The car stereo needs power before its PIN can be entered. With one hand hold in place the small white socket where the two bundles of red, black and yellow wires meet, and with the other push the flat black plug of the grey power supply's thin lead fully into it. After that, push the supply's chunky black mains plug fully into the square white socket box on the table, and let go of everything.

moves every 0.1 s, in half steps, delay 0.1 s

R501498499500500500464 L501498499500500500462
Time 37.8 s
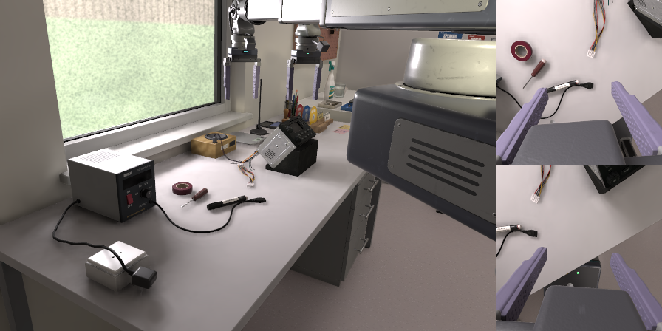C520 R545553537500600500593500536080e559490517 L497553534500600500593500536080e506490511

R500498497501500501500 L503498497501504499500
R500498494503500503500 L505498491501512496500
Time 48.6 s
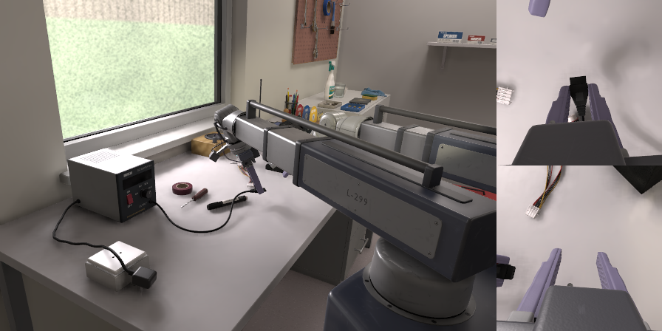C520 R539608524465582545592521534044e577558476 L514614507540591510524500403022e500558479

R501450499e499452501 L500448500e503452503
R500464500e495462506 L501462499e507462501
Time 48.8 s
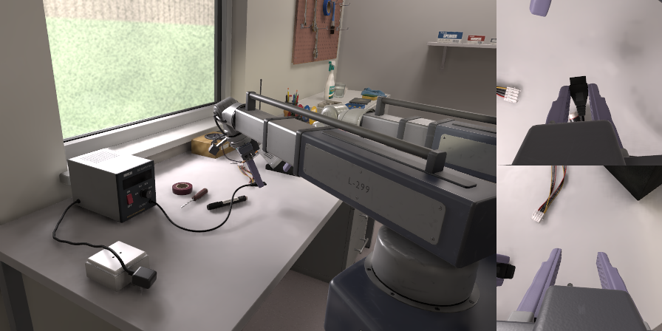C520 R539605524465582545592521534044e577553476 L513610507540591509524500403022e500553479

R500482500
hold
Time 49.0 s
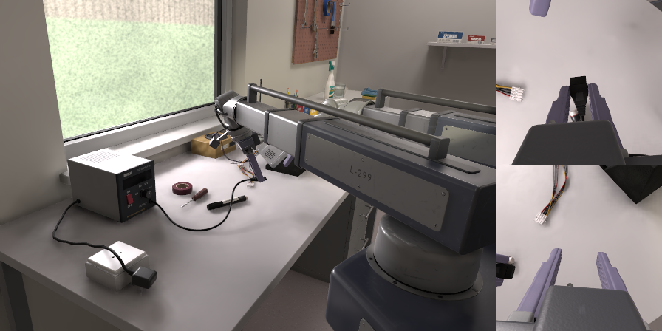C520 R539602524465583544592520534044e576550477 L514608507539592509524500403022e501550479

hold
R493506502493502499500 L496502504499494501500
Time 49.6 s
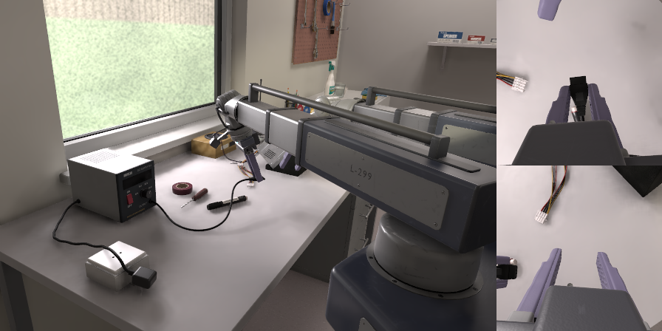C520 R534607526469590531594523527044e570551485 L511609510533593513541498409022e502551480

R465522514467508494500 L484504518497464506500
R464518513467508494500 L485502519500462506500
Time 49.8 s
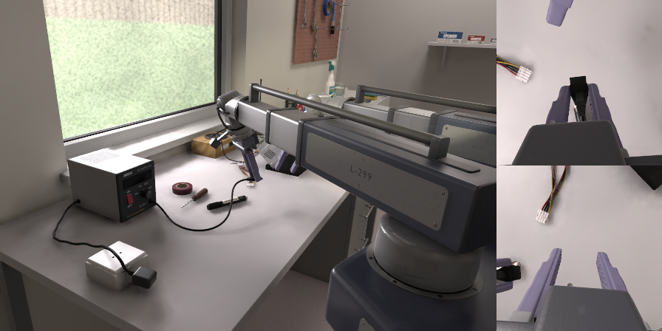C520 R531609528472593522595524521044e565551492 L509610512529594516552498415022e502551480

R462514514467508491500 L485500519500462506500
R462512514468510490500 L484498518502464504500
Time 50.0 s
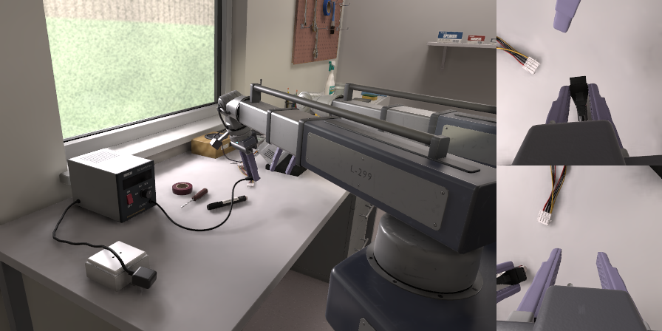C520 R528611529474595514596524518044e560551500 L508610514526595519560500420022e503551479

R461510516470510489500 L482498519501464501500
R460506514471510487500 L482496519503464500500
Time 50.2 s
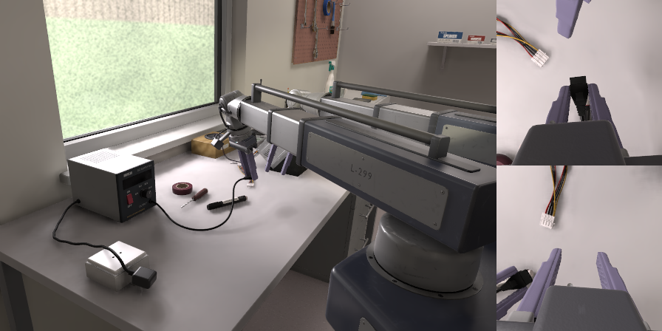C520 R524612530478597505597521512044e553551507 L506610515523595523570500428022e503551479

R458504516471510487500 L484496518504464498500
R457500515473512486500 L484494518507464498500
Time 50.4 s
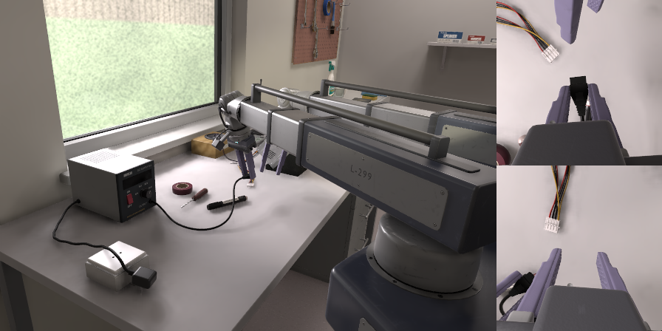C520 R519613532484598493598517505044e546551515 L504610518520594528580501440022e503551479

R455498516474512484500 L484492518507464498500
R455494516475512483500 L485490519507464495500
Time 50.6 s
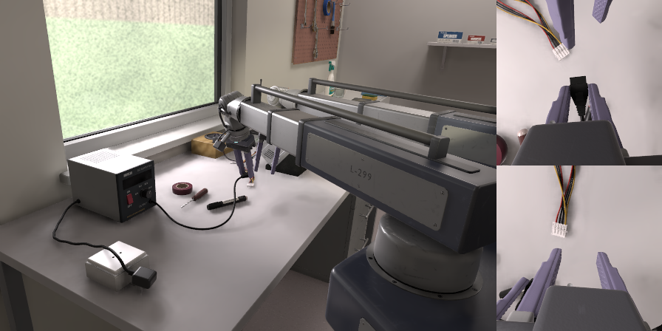C520 R515613533488598488599513501044e539551522 L503610519517593531585502447022e504551478

R454492517477512481500 L484490518507464495500
R462492514482510484500 L488490513507472495500
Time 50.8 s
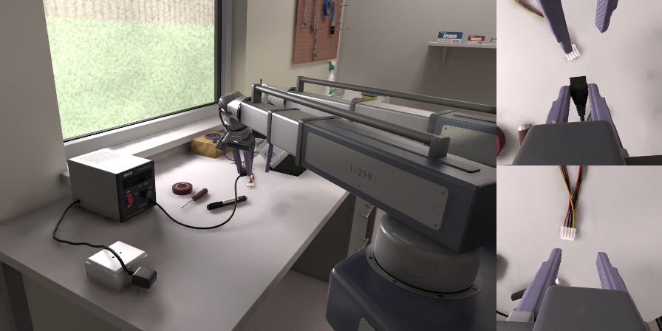C520 R510612536495597478600504495044e531551528 L501609522514592536592501461022e503551477

R472492510488508486500 L492492509506480497500
R489494503 L496494504503490497500
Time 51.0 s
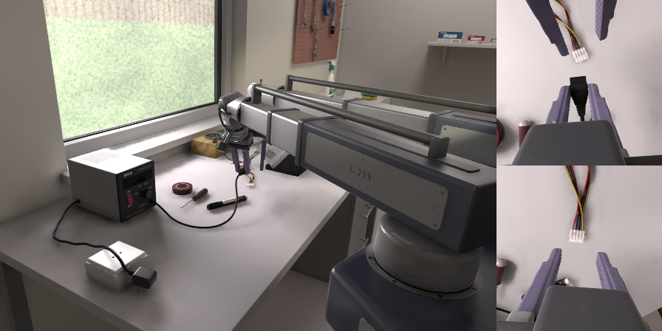C520 R507612537497597475600501493044e525551533 L500608522514591538594500465022e503551476

R497496500497502497500
hold
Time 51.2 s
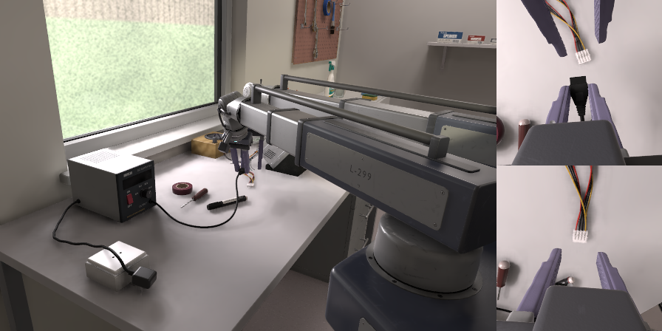C520 R507611537499597474600499492044e524551533 L500608523513591539594500467022e503551476

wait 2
R500502500 L501502499
R500516500e500518500 L501514499e500518500
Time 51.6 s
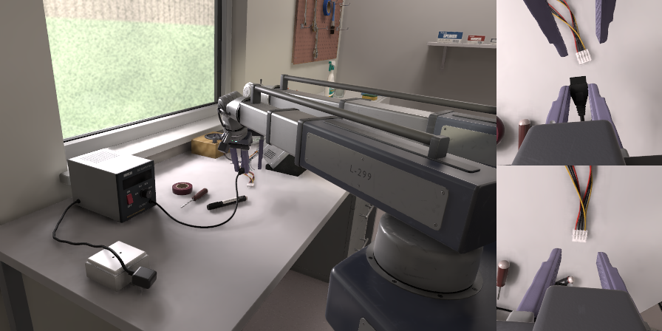C520 R507611537499597474600499492044e524551534 L500608523514591539594500467022e503551476

R501534499e500534497 L501532499e500534500
R501550499e501546496 L501548499e502546504
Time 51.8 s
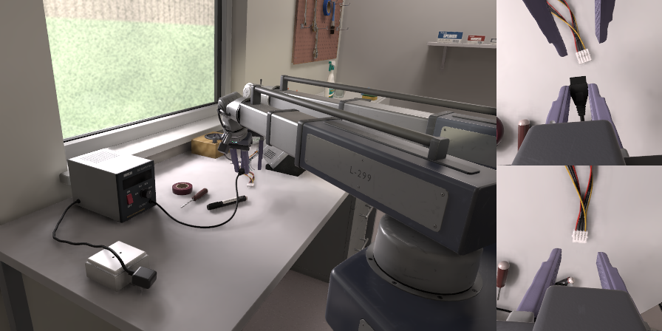C520 R507613537498597474600499492044e524554534 L500610523514591539594500467022e503554476

R501556499e500550494 L503556500e502550507
R500554500e500550497 L503554500e502550504
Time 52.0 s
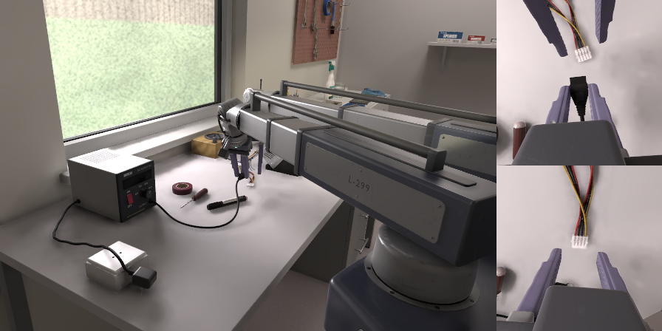C520 R507618537498597475600499492044e524559533 L500615523513591538594500467022e503559476

R501546499e499548501 L501544499e499548499
R501530499e500534503 L501530499e498534496
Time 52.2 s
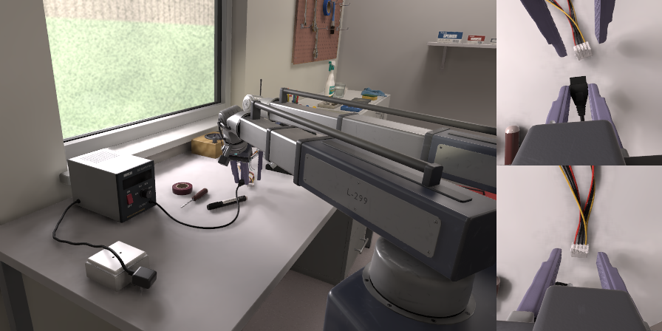C520 R507625537499597475600499492044e524564533 L500621523513591538594500467022e503564476

L500510500
hold
